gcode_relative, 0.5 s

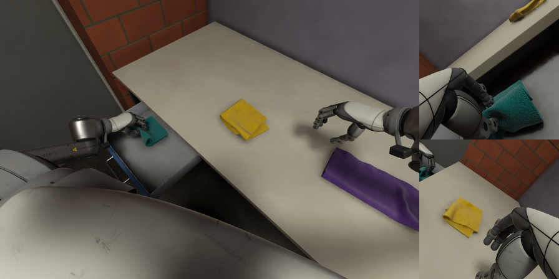R 533 -193 987, 9 13 -99, 57 81 16, 45, tips 14 20 134, 25 81 135, 6 81 135, -12 82 131. L 431 501 758, 28 -12 -95, -87 38 -31, 8, tips 17 -41 132, 25 -64 135, 6 -66 135, -12 -62 132. Base. Head 22 58. Camera 117 27 1431, 49 20 -85, 37 -93 0

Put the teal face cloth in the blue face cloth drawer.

T1 G91 G1 X0.0 Y0.0 Z0.0 A0.0 B0.0 C0.0 S44.7
T2 G91 G1 X-10.1 Y4.3 Z-15.5 A1.5 B3.8 C0.1 S0.0
